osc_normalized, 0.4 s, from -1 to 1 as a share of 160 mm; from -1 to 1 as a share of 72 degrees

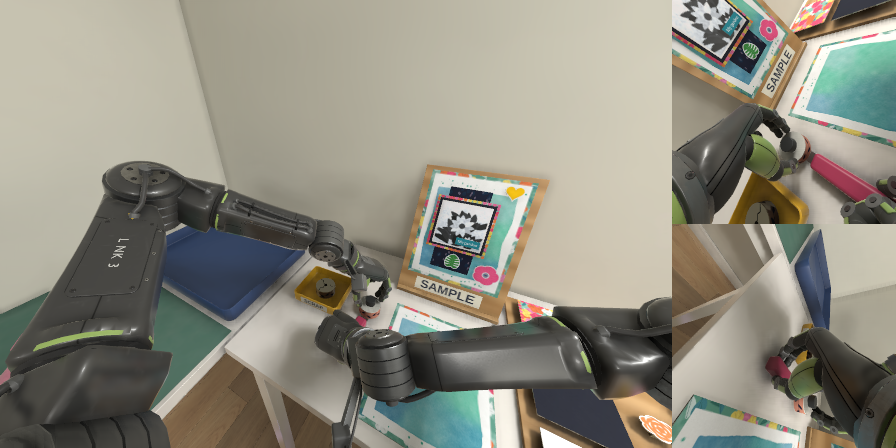R 356 160 21, 49 -3 -87, 6 100 0, 20, tips 16 29 124, 24 65 125, 6 64 125, -10 43 56, -22 42 51. L 482 150 48, 0 0 -100, -78 63 0, 42, tips 15 -18 124, 24 -75 125, 6 -76 125, -10 -40 66, -21 -39 60. Base. Camera 102 44 494, 76 40 -51, 47 -88 0

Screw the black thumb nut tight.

[0.000, 0.000, 0.000, 0.000, 0.000, 0.000, 0.88, 0.000, 0.000, 0.000, 0.000, 0.000, 0.000, 0.000, 0.000, 0.000, 0.000, 0.000, 0.000, 0.000, 0.000, 0.000, 0.003, 0.000, -0.003, -0.003, 0.003, 0.494, 0.11, 0.000, 0.000, 0.000, 0.000, 0.000, 0.000, 0.000, 0.000, 0.000, 0.000, 0.000, 0.000, 0.000, 0.000, 0.000, 0.000, 0.000, 0.000]
